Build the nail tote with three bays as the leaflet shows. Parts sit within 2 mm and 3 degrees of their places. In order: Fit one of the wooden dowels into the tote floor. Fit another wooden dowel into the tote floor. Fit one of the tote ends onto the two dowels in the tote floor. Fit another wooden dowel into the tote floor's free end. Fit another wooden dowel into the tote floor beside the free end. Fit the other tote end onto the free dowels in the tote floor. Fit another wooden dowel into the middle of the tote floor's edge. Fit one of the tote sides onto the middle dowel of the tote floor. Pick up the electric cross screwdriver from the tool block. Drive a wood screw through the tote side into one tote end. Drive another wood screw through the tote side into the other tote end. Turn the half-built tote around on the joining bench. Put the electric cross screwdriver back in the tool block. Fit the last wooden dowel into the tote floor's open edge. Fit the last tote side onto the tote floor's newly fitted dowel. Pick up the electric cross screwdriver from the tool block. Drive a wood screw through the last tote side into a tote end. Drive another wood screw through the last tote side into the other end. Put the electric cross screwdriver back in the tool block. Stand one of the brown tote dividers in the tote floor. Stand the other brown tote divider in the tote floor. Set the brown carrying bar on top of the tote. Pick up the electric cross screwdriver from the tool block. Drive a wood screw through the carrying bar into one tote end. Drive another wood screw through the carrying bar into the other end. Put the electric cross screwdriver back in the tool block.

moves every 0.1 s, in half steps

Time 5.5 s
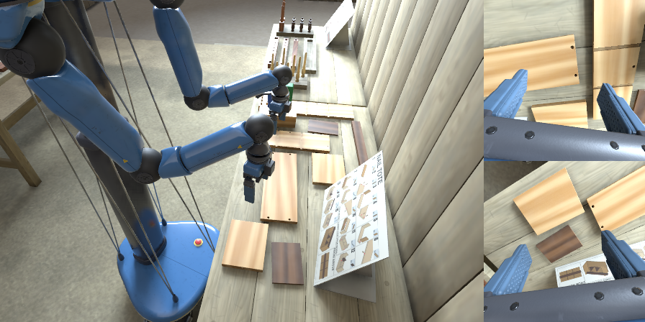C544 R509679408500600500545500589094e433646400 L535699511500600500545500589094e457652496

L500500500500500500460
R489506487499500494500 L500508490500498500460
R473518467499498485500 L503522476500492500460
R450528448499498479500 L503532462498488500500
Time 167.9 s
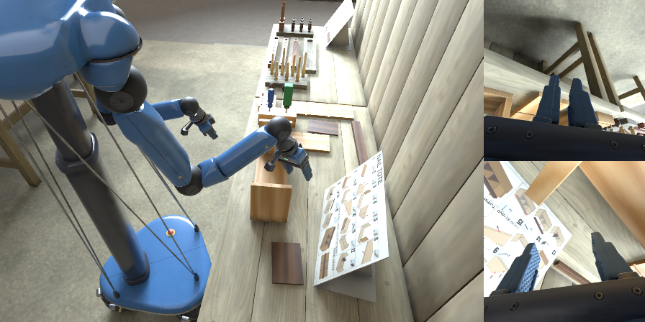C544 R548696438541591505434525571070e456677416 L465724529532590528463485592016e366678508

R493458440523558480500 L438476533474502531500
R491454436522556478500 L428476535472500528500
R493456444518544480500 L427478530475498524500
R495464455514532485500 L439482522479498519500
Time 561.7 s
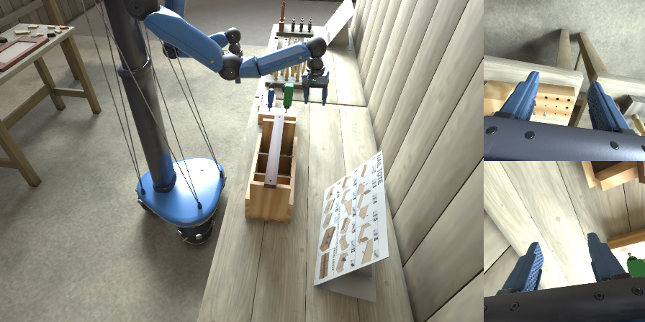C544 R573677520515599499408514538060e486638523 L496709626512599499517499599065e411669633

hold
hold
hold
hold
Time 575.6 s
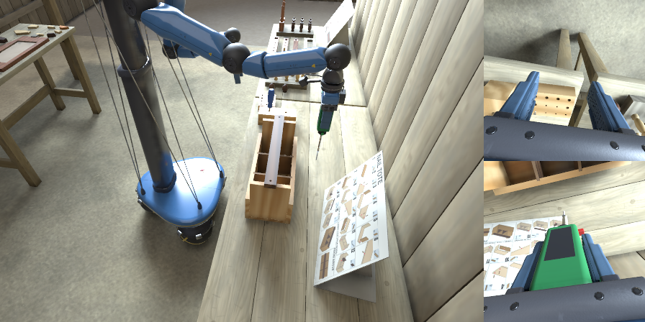C544 R567657460503600501519498598046e493614491 L495709626512599499517498599065e411669633

R455462394
R451460396497498501500
R446458400
R442458403
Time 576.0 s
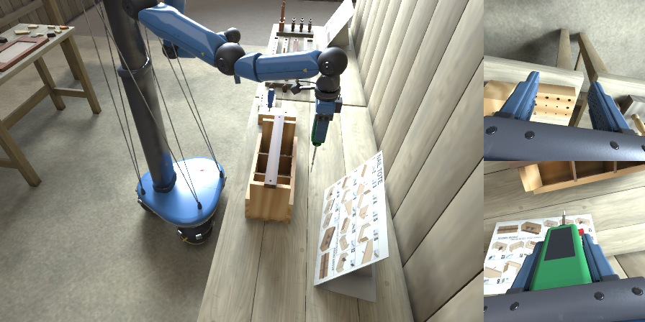C544 R556649437502600500518499598046e489608478 L495709626512599500517498599065e411669633

R437458404500498500500
R438458412
R445464427
R458472448
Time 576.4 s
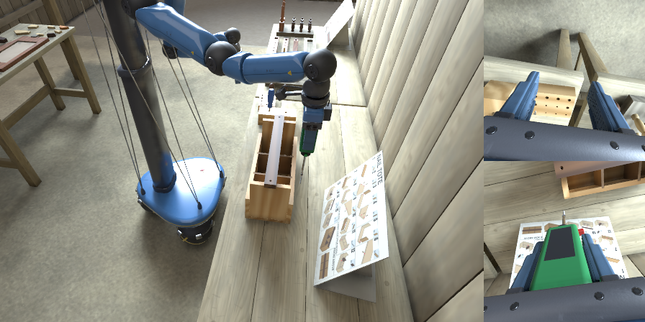C544 R543641417503600501518499598046e483602468 L495709626512599500517498599065e411669633

R476484473
R494490494497498501500
R501496503
R501498503500500500500
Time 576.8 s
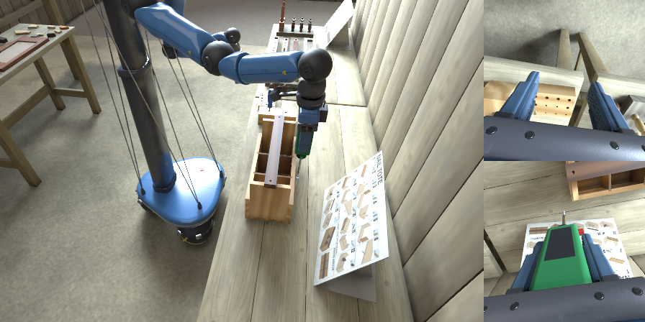C544 R540640414502600500517500599046e481601466 L495709626512599500517498599065e411669633

hold
hold
hold
hold
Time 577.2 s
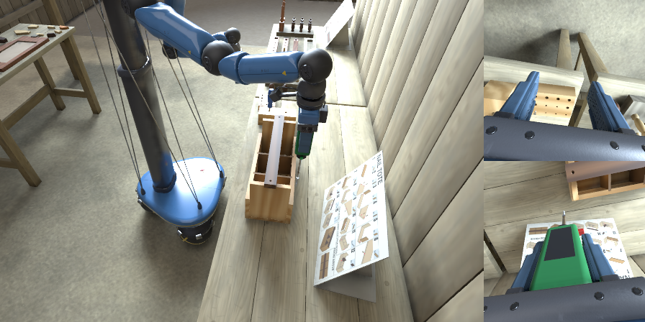C544 R540640414502600500517499599046e481601466 L495709626512599500517498599065e411669633

hold
R501494503
R499494502
hold
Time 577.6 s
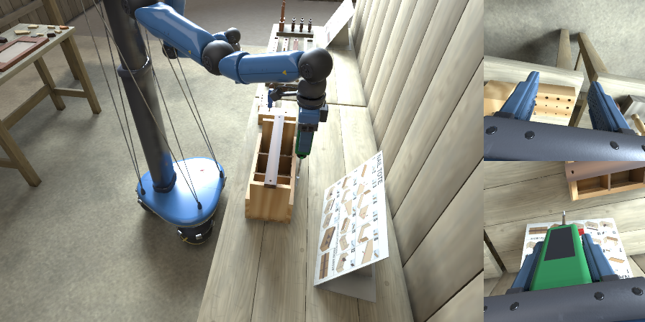C544 R540639414502600500517500599046e481601466 L495709626512599500517498599065e411669633

hold
hold
B496502500
B485507500
B472514500
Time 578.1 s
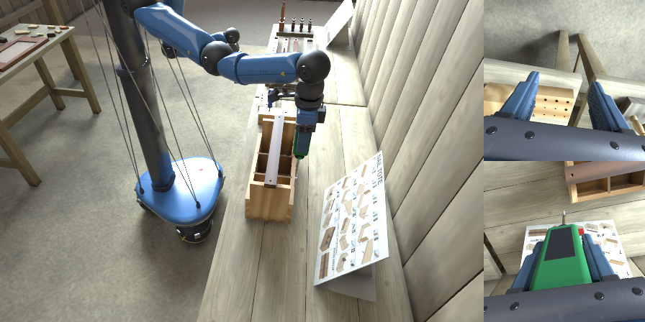C544 R538641415502600501517499599046e479601467 L493709628511599500517498599065e409669635

B462519499
B460520499
R487484511 B466516500
B480510500
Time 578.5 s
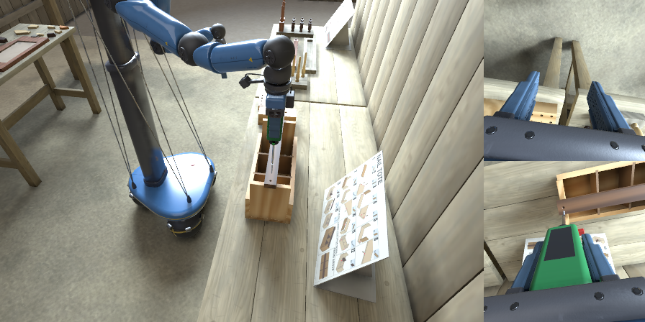C544 R520637428503600499517500599046e464601478 L476708640513599499517499599065e394669646

hold
hold
hold
hold
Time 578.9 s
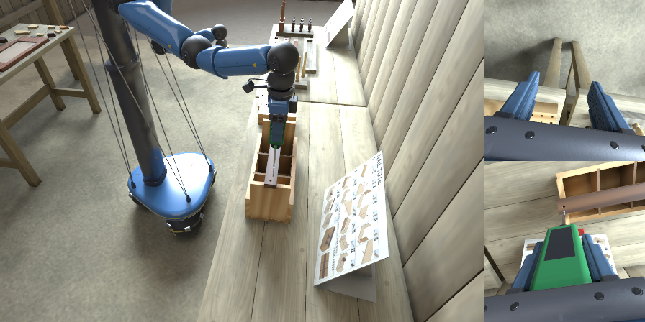C544 R524641425502600501517499599046e463601479 L479709638511599500517498598065e393669646

hold
hold
hold
hold
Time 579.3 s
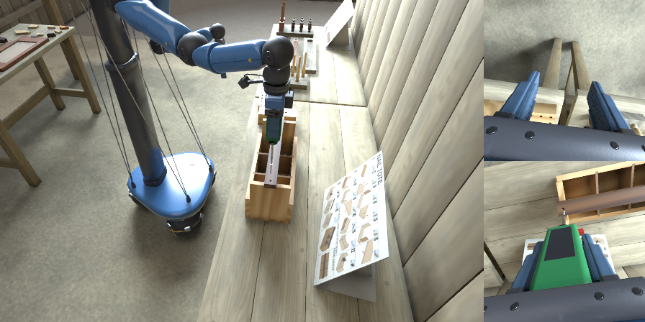C544 R521638428503600500517500599046e463601479 L477709640512599499517499598065e393669647

hold
hold
R503516495 B500500500
R499524497
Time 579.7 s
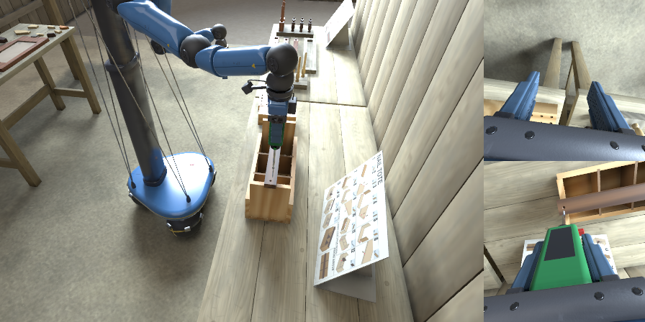C544 R523643426502600500517499599046e463601479 L478709639512599500517498598065e393669647

R496514500
R497500501
hold
hold
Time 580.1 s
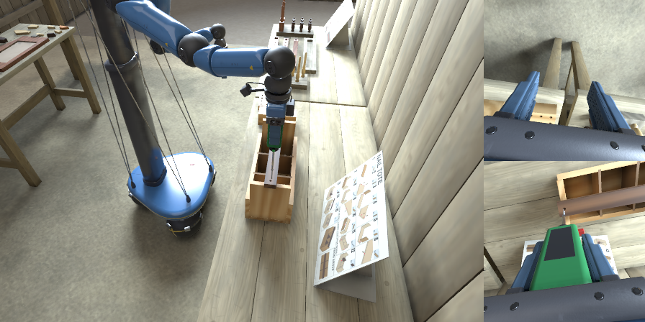C544 R522644426502600500517500599046e463601479 L477709639512599499517498598065e393669647

R502500501
hold
R495498504498502499500
R492504507
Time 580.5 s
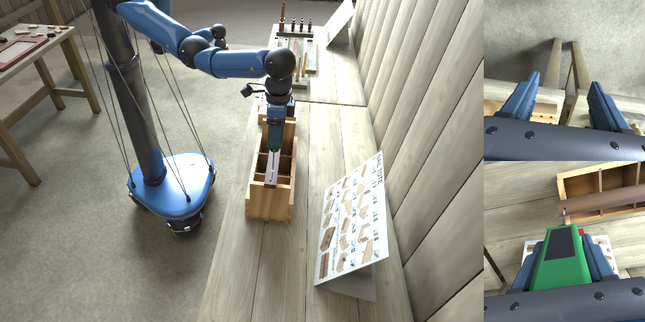C544 R522645426503600499518500598046e463602479 L477709639512599500517498598065e393669647

R492512507
R496516502
R499518502
R499520502
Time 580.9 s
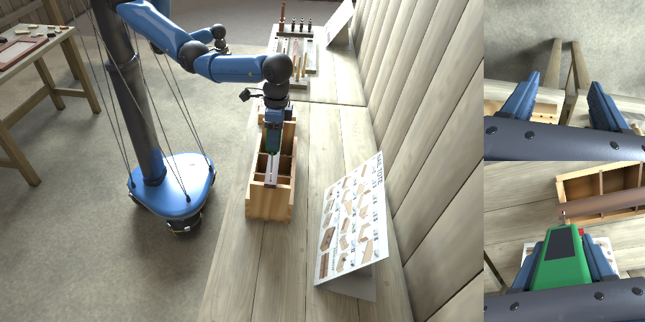C544 R521649427503600499518500598046e462607480 L477709639512599500517498598065e393669647

R501518503498500499500
R499516502
R499512502
hold
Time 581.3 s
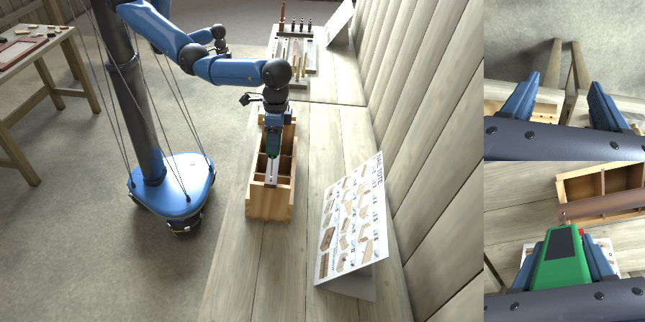C544 R521652427503600498518501598046e461609480 L477709639512599499517498598065e393669647

hold
hold
R500508500
R500514500
R499520502
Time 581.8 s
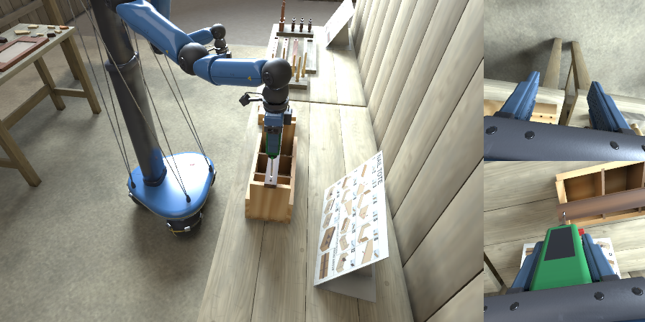C544 R521652427503600498518501598046e461609480 L477709640512599499517499598065e393669647

R497524501
R498526499
hold
hold
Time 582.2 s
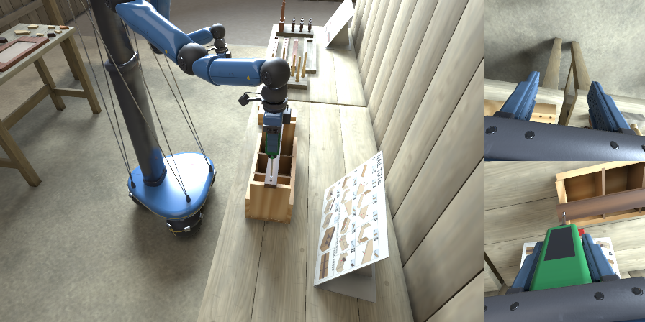C544 R521652428504600498518502598046e461610481 L477709640512599499517499599065e393669647

hold
R501528498
R501532498
R501534498
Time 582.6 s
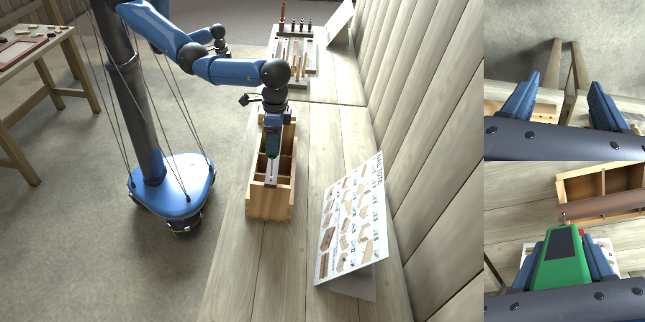C544 R521653428504600498518501598046e461609481 L477709640512599499517499598065e393669647

R501536498
R502536497
R502538497
R502538497
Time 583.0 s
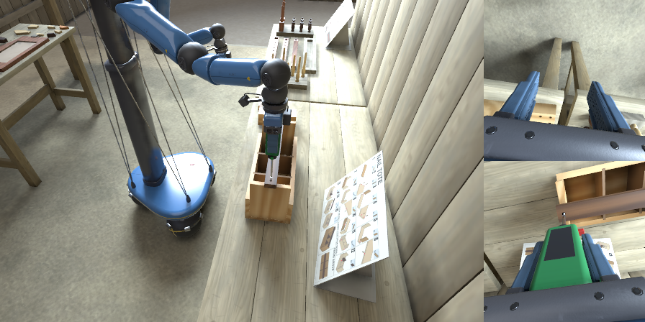C544 R521653428504600498518502598046e461609481 L477709640512599499517499598065e393669647

R501540498
hold
R502540497
R502540497
